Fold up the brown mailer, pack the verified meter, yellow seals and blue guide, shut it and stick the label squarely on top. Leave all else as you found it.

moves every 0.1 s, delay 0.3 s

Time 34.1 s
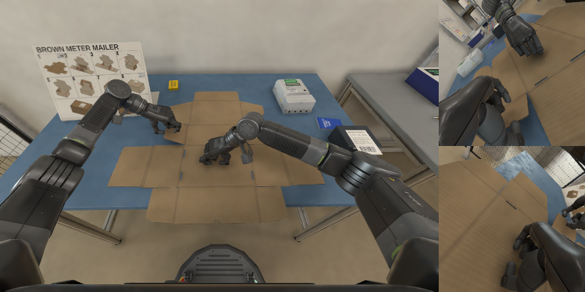C551 R494640340499600501400499498012t517527603i518566604m506543573r490541564l479540558e585594304 L448627370518598501402518498021t516479606i517430608m506456574r490460566l479461560e402592299 E500550

L544500500500500481500t501499502
Rt500496503i499502503m500500499 L543507500500500482500t501502504
Rr500500499 L540516500500500488500t501504505
Rt500497503i499501503m500500498l500500499 L537524501t500505505
L528534501t500505504
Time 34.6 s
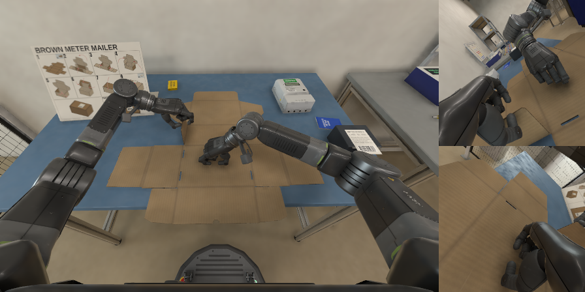C551 R493640340498600501400498498012t517529603i518567605m506543573r490541564l479540558e584594303 L466619370544590501410544498011t517469601i517430608m506456574r490460566l479461560e407597299 E500550

Rr500500499 L520538500t500505503
Rt500496503i499502503 L509527500t500504502
L503509500t500504501e500501500
Rm500500501r500500501 L496488500t499503500
Rl501500501 L490469500
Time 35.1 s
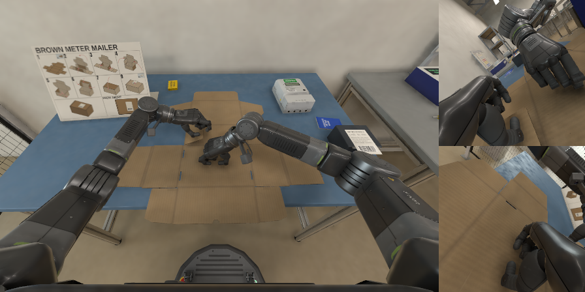C551 R493640340498600501400498498012t517528603i518567605m506543571r490541563l478540557e584594304 L482631370553585501415553498016t517475607i517430608m506456574r490460566l479461560e418604299 E500550

L483455501500500501500t500502499
L477454499500500504500t500501499
L471461496500500509500t500499499
Rm500500501 L466468490500500512500t500498499
L463484478500500513500
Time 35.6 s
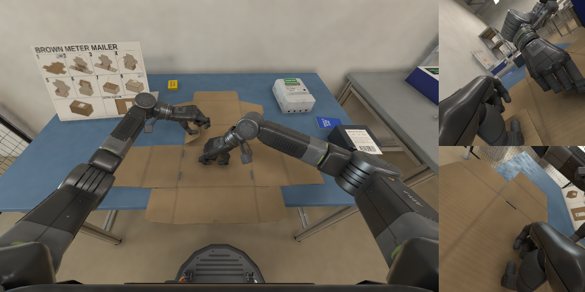C551 R493640340498600501400498498012t517528603i518567605m506543572r490541564l479540558e584594303 L479623370552585501415552498020t517478608i517430608m506456574r490460566l479461560e414601299 E500550

Ri499503503 L462498466499500512500e459496475
Rr500500501 L463507456499500511500
L466510452499501510500
L473514450499501508500
L479518448499501506500
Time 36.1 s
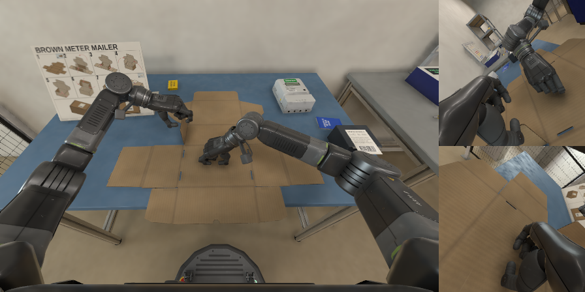C551 R493640340498600501400498498012t517528603i518567605m506543573r490541564l479540558e584594303 L462612362536593501407536498018t517477606i517430608m506456574r490460566l479461560e399595295 E500550

L484520446499500505500
L486520446500500505500
L487521446499500505500
L487522447499500505500e471481454
L488524451499500505500
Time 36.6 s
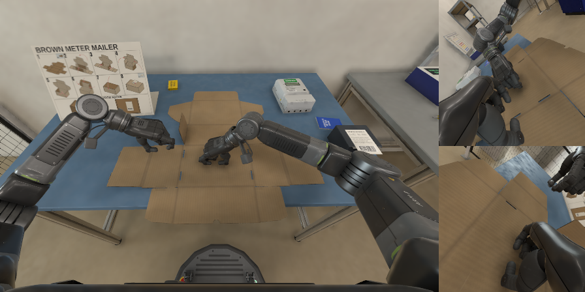C551 R493640340498600501400498498012t517528603i518567605m506543573r490541565l479540558e584594304 L449619337523597501403523498018t517477606i517430608m506456574r490460566l479461560e381596274 E500550

L489526457499501504500
L494527473499501503500
L498526489
L501521499
L501514501500500500500
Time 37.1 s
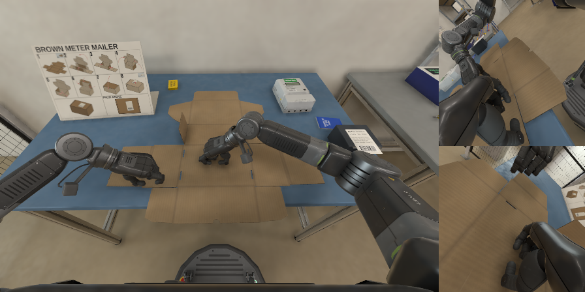C551 R493640340498600501400498498012t517528603i518567605m506543573r490541565l479540558e584594304 L442630312515599501401515498018t517477606i517430608m506456574r490460566l479461560e368588252 E500550

hold
hold
hold
hold
hold
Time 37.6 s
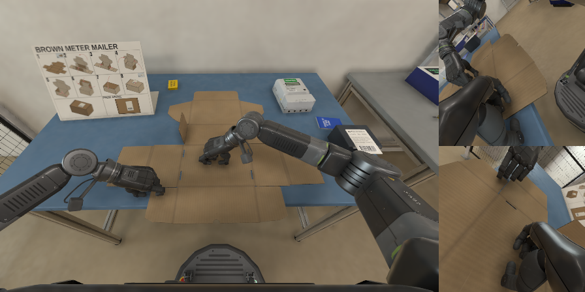C551 R493640340498600501400498498012t517528603i518567605m506543573r490541565l479540558e584594304 L442639309514599500401514499018t517477606i517430608m506456574r490460566l479461560e368589249 E500550

L501500502
L502500502
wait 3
L504499501
L507499501
L510499502
L511500502
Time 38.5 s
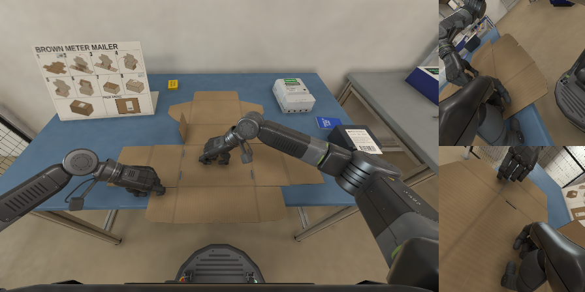C551 R493640340498600501400498498012t517528603i518567605m506543573r490541565l479540558e584594304 L442639309514599500401514499018t517477606i517430608m506456574r490460566l479461560e368589250 E500550

L511500501
L510499501
L509498500
L508495500t499496499
L508490500
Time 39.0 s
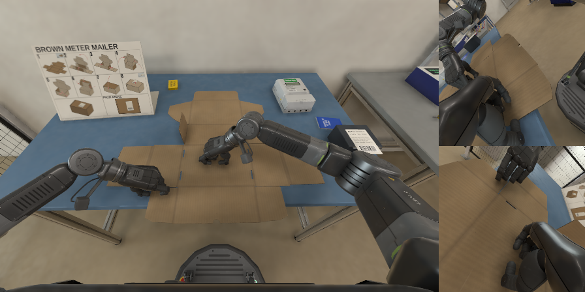C551 R493640340498600501400498498012t517528603i518567605m506543573r490541565l479540558e584594304 L445639310514599501401514498020t517478607i517430608m506456574r490460566l479461560e370591251 E500550

L508484500t499494497
L510481500500500498500t499492496
L512481500500500497500t499491496
L516480500499500495500t499490495
L515478502499500494500t500499500
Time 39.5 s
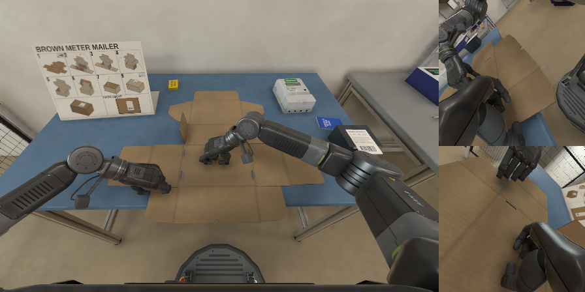C551 R494640340499600501400499498012t517528603i518566605m506543573r490541565l479540558e585594304 L447635310513599501401513498023t517481609i517430608m506456574r490460566l479461560e370591252 E500550

L519475502500500490500t500503501
L524474502500500487500
Ri499502503r500500499 L532479501500500483500
L538486501500500482500
Rm500500499 L541496501500500481500
